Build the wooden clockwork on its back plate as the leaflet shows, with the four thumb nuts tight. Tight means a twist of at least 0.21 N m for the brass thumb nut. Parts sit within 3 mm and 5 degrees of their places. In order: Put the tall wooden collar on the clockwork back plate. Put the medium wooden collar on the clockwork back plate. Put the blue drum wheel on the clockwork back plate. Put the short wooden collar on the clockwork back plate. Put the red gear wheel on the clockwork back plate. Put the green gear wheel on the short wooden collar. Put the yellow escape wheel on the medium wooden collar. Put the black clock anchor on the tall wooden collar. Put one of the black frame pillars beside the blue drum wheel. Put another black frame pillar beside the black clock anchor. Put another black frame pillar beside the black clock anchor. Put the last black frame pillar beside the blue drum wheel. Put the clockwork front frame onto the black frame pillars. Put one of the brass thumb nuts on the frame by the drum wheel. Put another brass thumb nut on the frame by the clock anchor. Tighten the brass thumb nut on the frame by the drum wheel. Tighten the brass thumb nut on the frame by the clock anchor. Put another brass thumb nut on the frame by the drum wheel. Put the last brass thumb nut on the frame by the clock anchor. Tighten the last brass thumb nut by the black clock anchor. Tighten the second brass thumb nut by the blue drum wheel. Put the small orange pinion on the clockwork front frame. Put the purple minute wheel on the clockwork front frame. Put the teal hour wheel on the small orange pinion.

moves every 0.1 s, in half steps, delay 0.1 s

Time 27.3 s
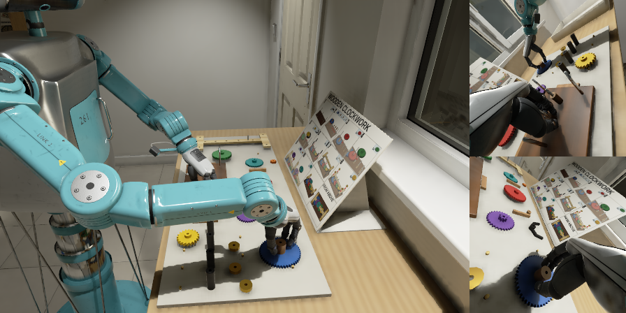C527 R523632392500600500572500569029t515525624i524568625m506569625e438577361 L473632445505600495419507559008t516465624i524444625m506440625e422599528

Rt500504500i500495500m500496500 Lt500502500i500497500m500497500
Rt500504500i500496500m500496500 Lt500509500i500488500m500491500
Rt500501500i500501500m500496500 Lt500514500i500484500m500487500
Ri500499500m500501500 Lt500518500i500481500m500484500
Rt501507498i499496499m500498499 Lt500518500i500482500m500483500
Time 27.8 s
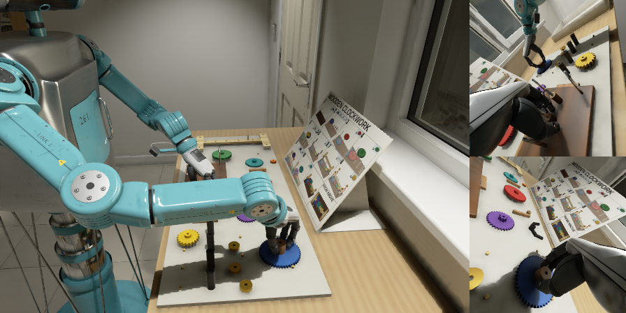C527 R523632392500600500572500569021t515528625i524564625m507564625e438577361 L473632445505600495419507559033t515476624i524429625m506428625e422599528

Rt501512497i499494499m500496498 Lt500519500i500483500m500482500
Rt501509498i499496499m500496499 Lt500519500i500483500m500482500
Rt501509498i499495499 Li500488500m500488500
Rt501510497m499495498 Lt500509500m500495500
Rt501511497i499493498m499494498 Lt500503500
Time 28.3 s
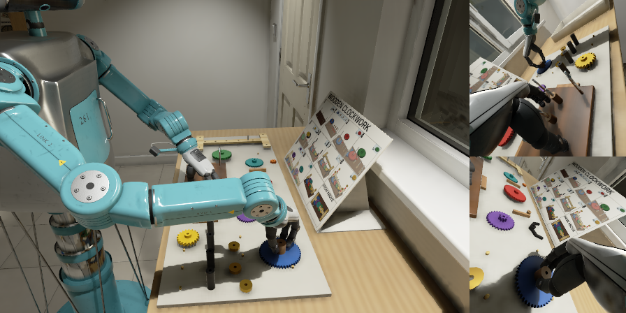C527 R523632392500600500572500569019t515530624i524563626m507564625e438577361 L473632445505600495419507559084t515503624i524404625m506403625e422599528

hold
Rt501511497 Lt500499500
Rt501512497
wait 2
L500494500
L500484500
L501466504
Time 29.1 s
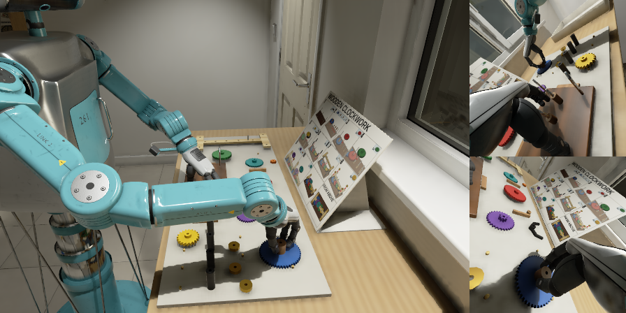C527 R523632392500600500572500569018t515530624i524563625m506563625e438577361 L473631445505600495419507559085t515504624i524403625m506403625e422599528

L503450510501498502500
R500496500 L505440531501494502500e518476522
R500490500 L509440560501490502500
R498480501 L512452585502486503500
R498468501 L511470598501486504500
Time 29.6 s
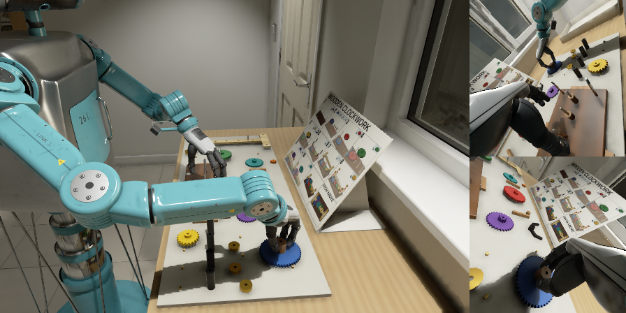C527 R523630392500600500572500569018t515530624i524563625m506563625e437576360 L475617457504600496415506553085t515504624i524403625m506403625e425594536

R495454511 L512486602501488502500
R486442525500498500500 L513498604502488503500
R474440543500496500500 L513506604502488503500
R464444563500496500500 L515512603501490502500
R456454576500496500500t500514496i499492498m500493498e497492490 L512518602501490502500
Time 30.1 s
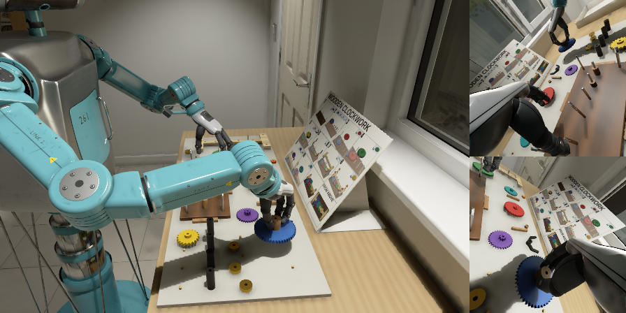C527 R519617398500600500571500571018t515530624i524563625m506563625e437573356 L478616483503600497410504544085t515504624i524403625m506403625e419591551

R453462583501494502500t500515495m500493497e500494497 L512520602502488503500
R453470585501494502500 L513524601502488503500
R451476587 L515528600501488502500
R450480588500496500500t502514496i498492497 L511530591501486502500e464480543
R448484589 L508528576503486500500
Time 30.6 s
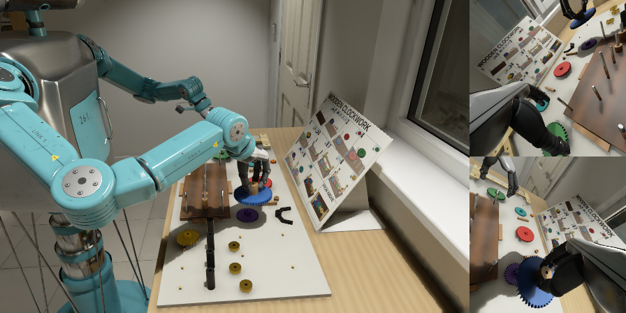C527 R505608424500600500568500574017t513531624i524563625m506563625e438573358 L482623512501600499406501533085t515504624i524403625m506403625e406586569

R450486588501496502500 L508524556503490500500
R450488588503494500500 L506520535501494502500
R450490588 L501514519
R450492588501496502500
R451494589500496500500 L500502500
